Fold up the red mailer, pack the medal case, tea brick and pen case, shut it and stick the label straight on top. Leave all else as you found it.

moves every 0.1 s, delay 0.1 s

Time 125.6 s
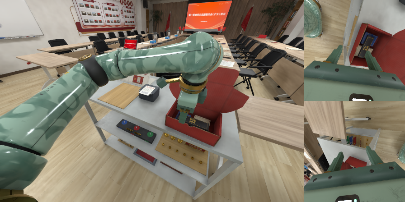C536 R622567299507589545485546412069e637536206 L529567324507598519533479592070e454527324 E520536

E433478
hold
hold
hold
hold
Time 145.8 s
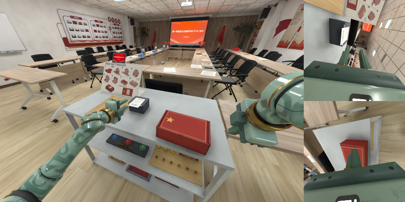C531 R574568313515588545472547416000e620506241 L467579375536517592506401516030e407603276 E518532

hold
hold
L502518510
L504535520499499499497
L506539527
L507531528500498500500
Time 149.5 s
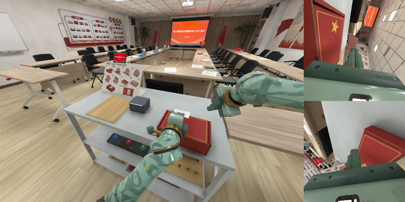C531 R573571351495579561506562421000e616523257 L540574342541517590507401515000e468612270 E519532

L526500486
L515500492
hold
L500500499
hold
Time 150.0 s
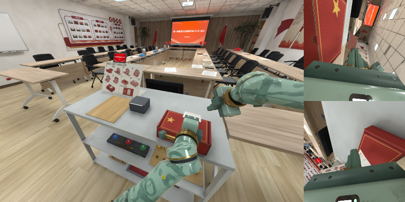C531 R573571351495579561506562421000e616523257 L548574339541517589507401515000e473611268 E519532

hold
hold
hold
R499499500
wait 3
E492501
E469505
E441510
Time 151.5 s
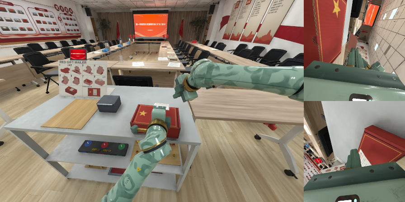C534 R532570367476579557530562427000e602522291 L512573347512517598502401517000e463610257 E500534

hold
hold
hold
hold
R481505500 L499513499
R463511501 L498526498499500500500
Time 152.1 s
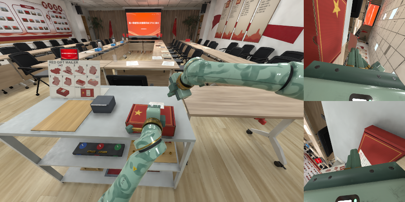C535 R528570368474579556532562428000e600522294 L508573347509517598502401517000e462610256 E499535

R457517502 L497531498
R465521501 L498528497
R477524500 L499524497
R486525500 L499518498
R493523500e492509504 L500509499
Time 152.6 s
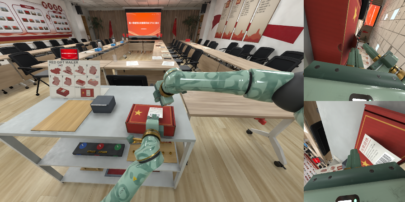C535 R510581369474579556533562428000e586525300 L507587346508518598502402518000e456614251 E499535

R497521500 L500503499
R499517499 L500500499
R500516499
R500512500
R500509500500500499500
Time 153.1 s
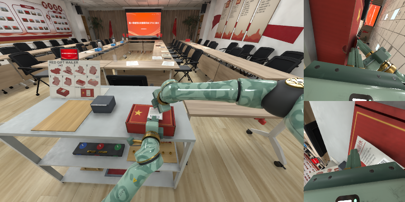C535 R509591369474579556533562428000e584530302 L507589346509518598502402518000e455614250 E499535

R500504499 L500499500500500499500
hold
hold
L500496499500500500514
L500494497
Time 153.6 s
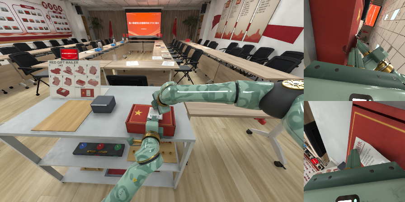C535 R509592369475579556533562429000e584532302 L507589347509518598501402518000e455614250 E499535

L499493487
L498495476
R502503502 L499494468
R501502500 L496494471500501500525
R499492491 L483489494
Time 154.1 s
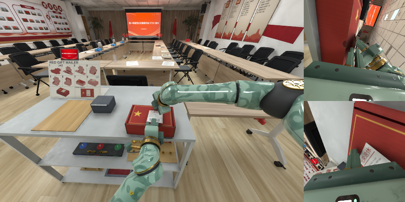C535 R509592369475579556533562428000e584532302 L506586336509518598501402518025e455616243 E499535

R498485482 L468481517499502501511
R497490477 L460475528498502501500e479494530
R497502478 L458474529498502501512e479492533
R498510487 L459475529498502500500e479490531
R500511495 L460474529498502500511e479487531
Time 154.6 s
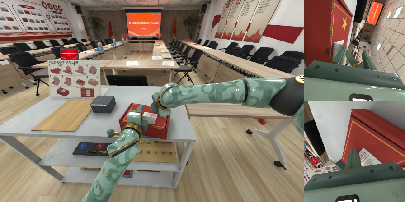C535 R508591359475579556533562428000e587529301 L488576348513522597503402521048e445613255 E499535

R500508498 L459474529498502501500e478484531
L459475529498503501511
L460475529498503501500
L463476526498502501500
L476484516
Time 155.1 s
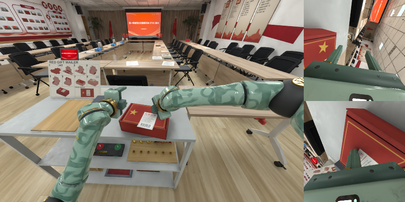C535 R508592359475579557533562429000e587530301 L467563363517526595505403525070e433603270 E499535

hold
L499499500
hold
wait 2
L501500500
hold
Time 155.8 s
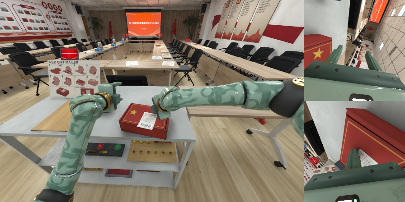C535 R508592359475578557533562429000e587530301 L465562365517526595505403525070e431602272 E499535

hold
hold
R499493489
R498486480
R498490477 L500499499
R498502478
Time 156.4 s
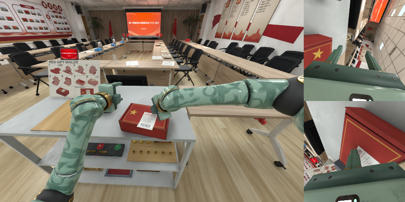C535 R508589354475579556533562429000e588527300 L465562365517526595505403525070e431602272 E499535

R499510486
R499512495
R500508499
hold
hold
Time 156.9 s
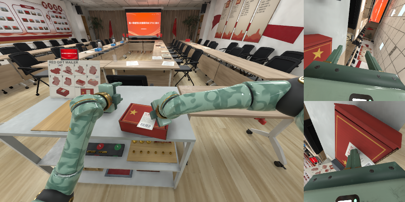C535 R507592350475578557533562429000e588529301 L465562365517526595505403525070e431602272 E499535

R506481498e505484495
R513460496499501500512
R526452494497507500500
R539462491494513499534
R549471491492518498500
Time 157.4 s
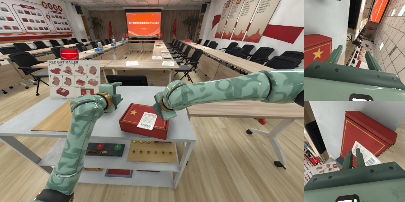C535 R513580349477580556530561426012e593520297 L465562365517526595505403525070e431602272 E499535

R553477489491521498529
R555479488491522498500
R552481488492520498500
R534488492494513498500e512487485
R513495497e501491494
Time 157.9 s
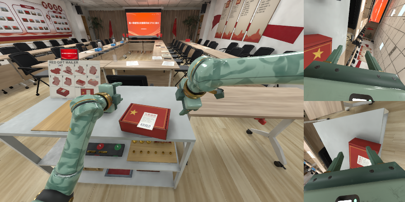C535 R539568343497587549503549413070e606509286 L465562365517526595505403525070e431602272 E499535

Re498496499
hold
R499499500501499500482 L502500496500500500485
R489504501503490501500 L512507479501501499500
R478510502505479502465 L523515461502503499479
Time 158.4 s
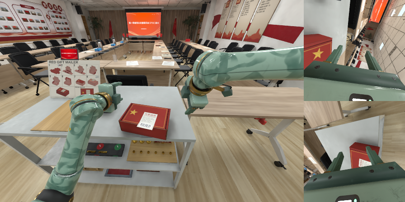C535 R542567343500588547500547412070e606507284 L465562365517526595505403525062e431602272 E499535

R474513503507473503500 L530518451503503499500
R473513503507472504482 L531518449504503499488e512524456
R472513503507472504500 L531521451503503499500
R472513503507472504483 L530524455503503499500
R473514502508472504500 L530528463502503499500
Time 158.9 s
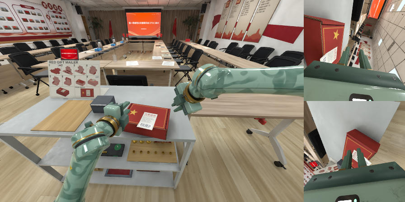C535 R528574345471582549537557427002e609522288 L480572340522520595504402520029e437615248 E499535

R475515501508472504500 L528530471502502499500
R478518501507473503500 L524530480
R482522501506476503500 L521529486
R488525500504485503500 L517524491
R494525499e499515502 L512519494
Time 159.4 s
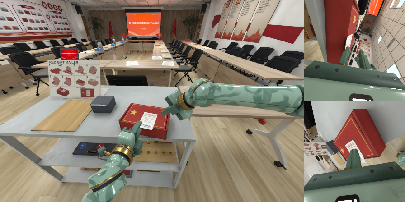C535 R517583345448576539560565454000e610533290 L492586328524518595504402517029e438619233 E499535

R498521499 L506510497
R500516500 L502504498
R501509500
hold
hold
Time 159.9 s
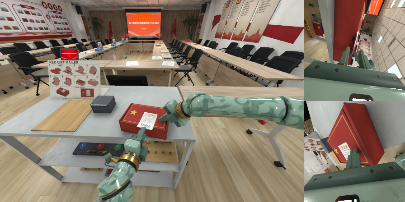C535 R516593345445574538561567458000e609539291 L495591327524518595504402517029e438619230 E499535

hold
hold
L500499500
L499499500
hold
hold
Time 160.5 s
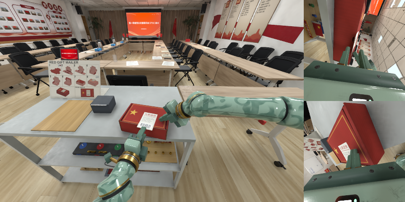C535 R516593345444574538561567458000e609539291 L495591327524518595504402517029e438619230 E499535

hold
R500501499
R500503499
R500505499
R500506500
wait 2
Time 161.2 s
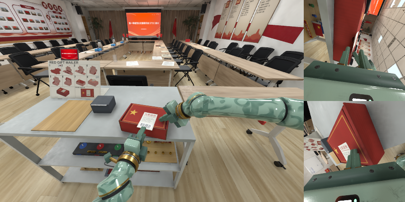C535 R516593346444573539561568459000e609539291 L495591327524518595504402517029e438619230 E499535

L502501509
R500506499 L505503518500501500497
R500507500 L505503519
L503502514
L501501507
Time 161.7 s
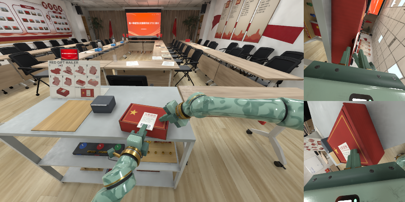C535 R516593345444573539560568459000e610539291 L497592332525518595504402517026e439618235 E499535

L501501503
hold
L500500500500500500475
hold
hold
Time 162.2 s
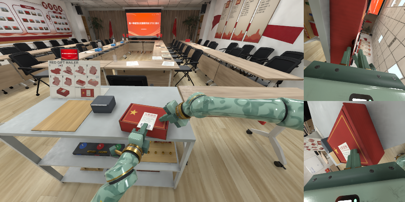C535 R516593346444573539560568459000e610540291 L497592334525517595504402517000e439618236 E499535

hold
hold
L500499500
hold
hold
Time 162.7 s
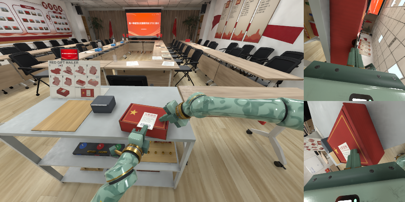C535 R516593346444573539560568459000e610540291 L497592334525517595504402517000e439618236 E499535

hold
L500499501
L500497501
L500494501
L500494501
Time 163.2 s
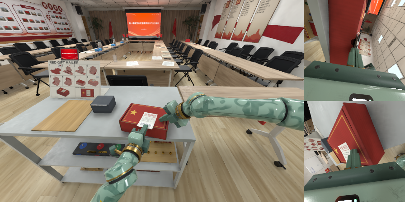C535 R516593346444573539560568459000e610540291 L497591334525518595504402517000e439618237 E499535

L500494501
L500494501
L500494502
L500494502
L500494502
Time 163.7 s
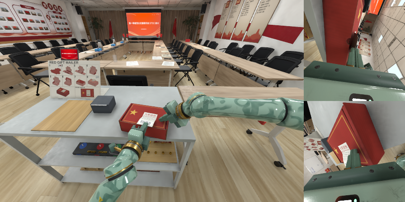C535 R516593345444573539560568459000e610540291 L497588335525518595504402517000e441618239 E499535

L500494502
L501494502
L501494502
L501494503
L500495503
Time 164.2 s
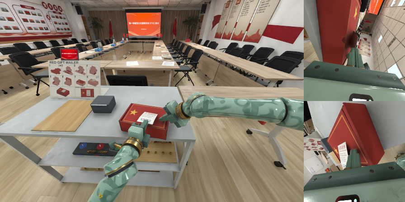C535 R516593346444573539560568459000e610540291 L498585336525517595504402517000e443617241 E499535

L500495503
L501494503
L501494503
L500495503
L500495502
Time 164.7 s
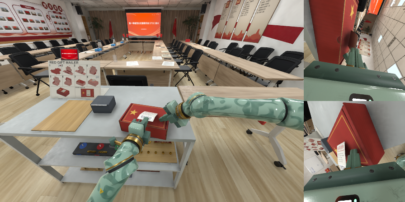C535 R516593346444573539560568459000e610540291 L498582337525518595504402517000e444617244 E499535

L501495503
L501495503
L500495503
L500494503
L501494503
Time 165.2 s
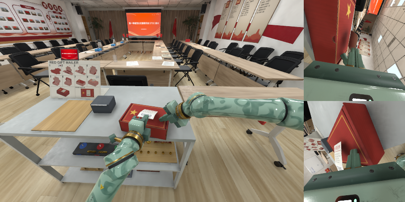C535 R516593346444573539561568459000e610540291 L498579339525518595504402517000e446616246 E499535

L501495503
L500495503
L500495503
L501495503
L501495503
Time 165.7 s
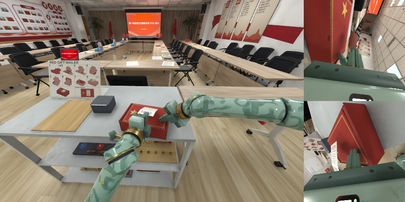C535 R516593346444573539560568459000e610540291 L498577340525518595504402517000e447616248 E499535

L501495503
L500495503
L500495503
L501495503
L501495504
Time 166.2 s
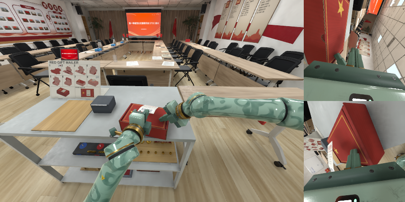C535 R516593346444573539561568459000e610540291 L499574341525518595504402517000e449614251 E499535

L501495504
L500495503
L500495503
L501495503
L501496502
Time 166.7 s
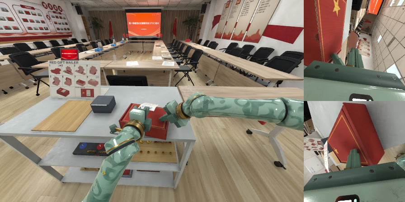C535 R516593346444573539561568459000e610540291 L499571343525518595504402517000e451613254 E499535

hold
hold
hold
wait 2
L500501501
hold
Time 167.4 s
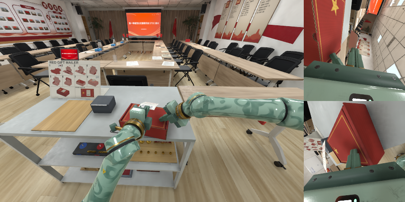C535 R516593346444573539560568459000e610540291 L499571343525518595504402517000e451613254 E499535

L500501501
hold
hold
R503493503499502498500 L500511501500499500500
R505481506498505498500 L500522502500498500500
R503474511498511499500 L499527501501498500500
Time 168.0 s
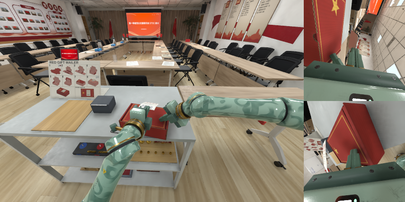C535 R516591346446574539561567457000e609537291 L499574343524518595504402517000e450614252 E499535

R499478513498515499500 L499526500
R494485517498518499500 L499525500500499500500
R491490519498518499500 L500523501500498500500
R489492520498518498500 L500519501
R489493519498518498500 L499513500
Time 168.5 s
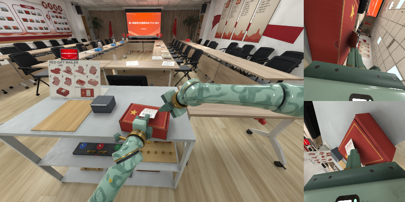C535 R515583353458576549549565441000e603531295 L499586344522517596504401517000e446616246 E499535

R487495519498519499500 L499507500
R487500518498519499500
R486507515499518499500
R486512511499516499500 L500500499
R486517506499510499500
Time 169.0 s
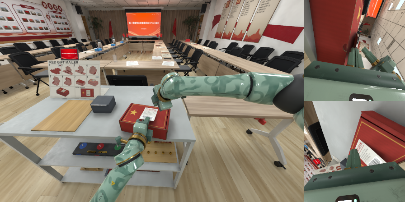C535 R508583364479579557526561425000e582527302 L499589344521517596504401516000e445617245 E499535

R487519503e481506505
R492519501
R497516500
R500513500
R500510500
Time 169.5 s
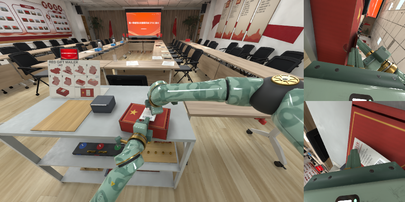C535 R504591365484580558522560423000e577530303 L499589344521517596504401516000e445616245 E499535

R500508500
hold
hold
L500497500500500500515
L500494500
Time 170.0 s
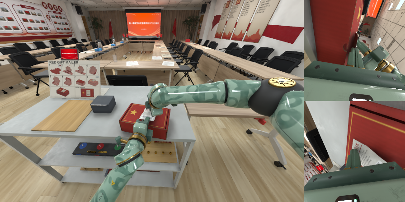C535 R504592366483579559522561424000e577531304 L499589344521517596504401517000e445617245 E499535

hold
L500498499
hold
hold
hold
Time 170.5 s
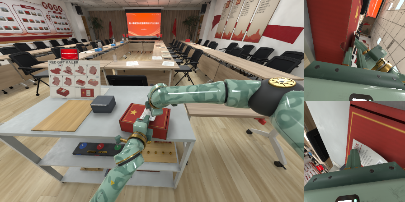C535 R504592366483579559522561424000e577531304 L499588344521517596504401516015e446616246 E499535

L497499491
L495498481
L495498476
L496498478
L497499486
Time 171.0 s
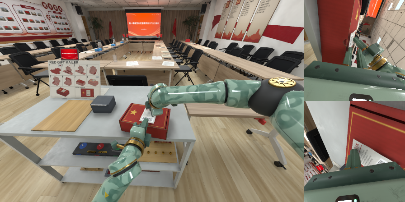C535 R504592366483579559522561424000e577531304 L497587336521517596504401516015e444618241 E499535

hold
hold
L500500501
R500505498 L497498502500500500514
R499497492 L481488512499501501500
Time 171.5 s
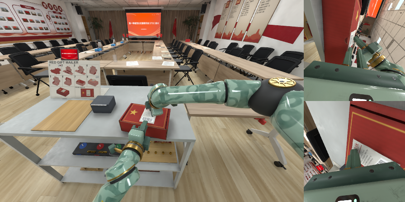C535 R504592366483579559522561424000e577531304 L496586334521517596504401516021e444618238 E499535

R497490483498499500500 L463476523497502501522
R495492478 L454469527497503501500
R495501479500499500500 L452469527497504501514
R497511487 L452470527497503501500
R498513495 L452470528497503501514
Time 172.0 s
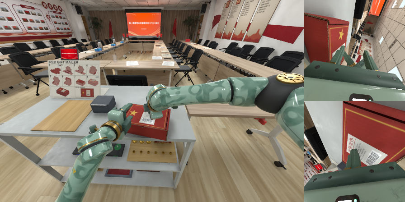C535 R502591357483579558523561424000e578529303 L474573347526522594506402521057e429611255 E499535

R499509498 L453469528497503501500
L455471526497503501500
L471482516
L489493506
hold
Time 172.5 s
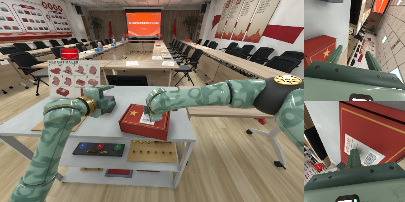C535 R502592357483579559523562425000e578529303 L457562358529526592508403525070e414600266 E499535

hold
hold
hold
R497497489
R495490479
R494493476
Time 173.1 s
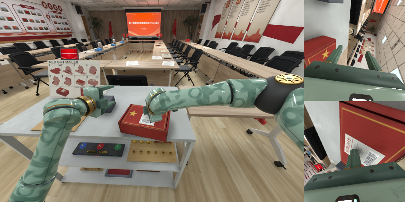C535 R501590353483579558523561424000e578527303 L457562357529526592508403525070e414600265 E499535

R495502478
R497511486
R499513495
R500509499
hold
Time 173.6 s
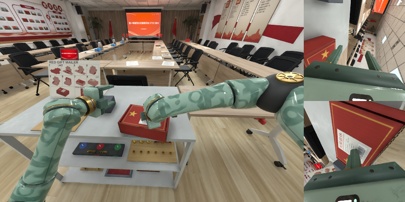C535 R499592348482579559523562425000e577528303 L457562358529526592508403524070e414601266 E499535

hold
hold
R506486498e505485496
R513466495498501500512
R526454492497507500500
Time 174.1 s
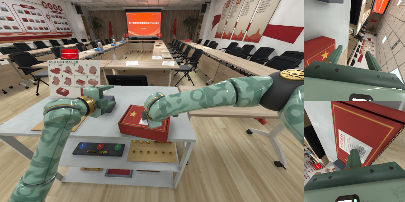C535 R502586346483579558522561424012e580522301 L457562358529526592508403525070e414600265 E499535

R538461486494513499529
R547470484492518499500
R552476483491521499529
R554479482490522499500
R550481482491521499500
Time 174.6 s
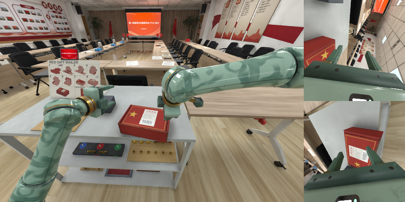C535 R522572339498586552501552414070e590510294 L457562358529526592508403524070e414601265 E499535

R532488488494513499500
R513495495
R502499499
hold
R497501498500501500470
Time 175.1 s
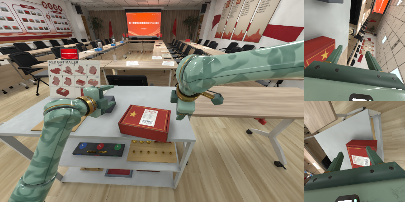C535 R533568336506589545488546412070e597504288 L457562358529526592508403525070e414601266 E499535

R482511488503500499500
R464523478507498499460
R454529471509497499471
R454531471509497499472
R461535478508498499500
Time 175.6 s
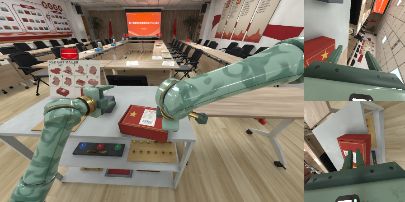C535 R519577327507584554490555417000e585503292 L457562358529526592508403525070e414601266 E499535

R469539487507498500500
R480541497
R490538504
R496532507500500500500
R498525507
